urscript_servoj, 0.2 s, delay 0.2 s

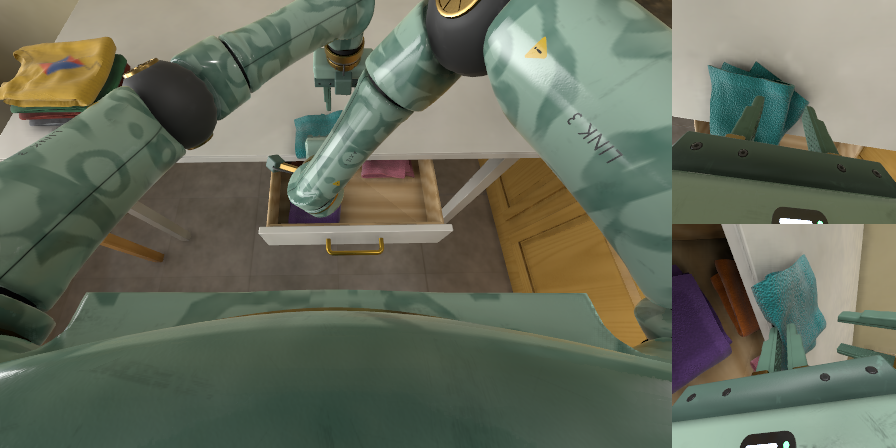R joints 107 -21 -147 95 -164 82 34, 515 32 807, 81 -1 -58, 58 2 81, 9. L joints 81 -5 -71 49 91 -105 82, 607 -13 857, 12 0 -99, -1 -100 0, 50. Torso joints 283. Base. Head 0 69. Camera 145 0 1291, 36 0 -93, 0 -100 0
servoj([1.8691, -0.3591, -2.5577, 1.6631, -2.8599, 1.4287, 0.5966]) # right
rq_move(234) # right
servoj([1.4062, -0.0787, -1.2474, 0.8491, 1.5827, -1.8398, 1.4397]) # left
rq_move(138) # left
set_torso([0.283])
set_base([0.000, 0.000, 0.0000])
set_head([0.0017, 1.2002])

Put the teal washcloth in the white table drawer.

servoj([1.8700, -0.3603, -2.5589, 1.6658, -2.8627, 1.4322, 0.5991]) # right
rq_move(242) # right
servoj([1.3981, -0.0883, -1.2501, 0.8271, 1.5589, -1.8091, 1.4177]) # left
set_base([0.000, 0.000, -0.0003])
